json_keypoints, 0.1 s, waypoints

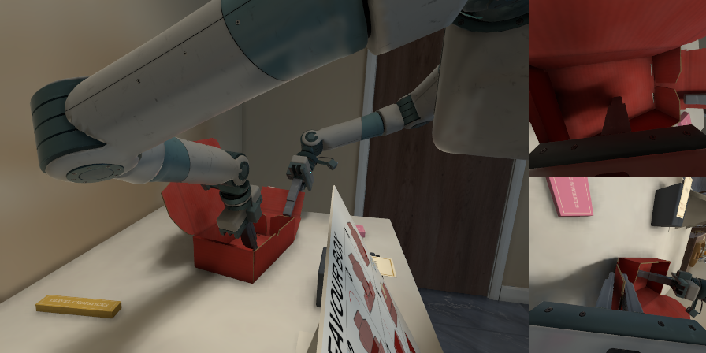R 522 -230 62, -10 68 -73, -13 71 69, 16. L 519 -51 15, 7 -43 -90, 13 -89 43, 0. Base. Camera 55 575 393, 55 -80 -23, -82 -57 2
{"right": {"points": [533.8, -311.7, 148.5, 524.5, -242.9, 49.0, 519.9, -216.9, 74.1]}, "left": {"points": [511.4, 0.7, 123.4, 520.7, -59.7, 19.6, 518.1, -41.8, 11.0]}, "base": [0.0, 0.0, 0.000]}

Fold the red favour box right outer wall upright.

{"right": {"points": [501.7, -304.4, 154.6, 520.3, -251.8, 41.8, 483.8, -201.2, 84.8]}, "left": {"points": [510.7, 0.3, 110.1, 519.8, -59.1, 5.7, 517.1, -41.2, -2.8]}, "base": [-0.1, -0.1, 0.000]}
